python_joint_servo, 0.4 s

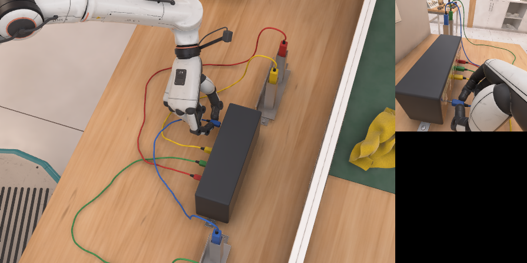R joints -23 56 64 -73 94 137, 773 84 842, 45 -21 -87, -43 -90 0, 0, tips 25 51 155, 26 79 157, 9 65 88, -15 62 78, -32 60 71. Torso joints 481. Base. Camera 803 -784 2305, -4 50 -86, 100 4 -2
arm.servo_j([-0.394, 0.983, 1.120, -1.278, 1.637, 2.394])
arm.gripper.move(0.000)
arm.move_thumb(0.025, 0.051, 0.155)
arm.move_index(0.026, 0.079, 0.157)
arm.move_middle(0.009, 0.065, 0.088)
arm.move_ring(-0.015, 0.062, 0.078)
arm.move_little(-0.032, 0.060, 0.071)
torso.move(0.481)
base.move(0.000, 0.000, 0.000)

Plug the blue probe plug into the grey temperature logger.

arm.servo_j([-0.389, 0.994, 1.098, -1.281, 1.641, 2.382])
arm.move_thumb(0.027, 0.067, 0.147)
arm.move_index(0.029, 0.063, 0.147)
arm.move_middle(0.009, 0.064, 0.089)
arm.move_ring(-0.015, 0.062, 0.079)
arm.move_little(-0.031, 0.060, 0.072)
